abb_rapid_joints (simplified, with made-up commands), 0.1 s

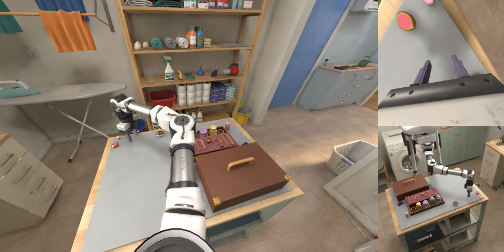R joints 20 95 -92 68 -84 90 -13, 856 155 60, 0 1 -100, 87 -48 -1, 50. Torso joints 615. Base. Camera 253 -22 568, 76 -20 -62, -26 -97 0
MoveAbsJ [20.0,95.4,-91.9,67.8,-83.8,90.1,-13.3], v10, fine, tool0;
g_MoveTo 50.1;
Set_torso [614.7];
Set_base [0.0,0.0,0.0];

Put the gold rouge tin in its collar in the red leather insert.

Set_base [0.1,34.8,-0.1];
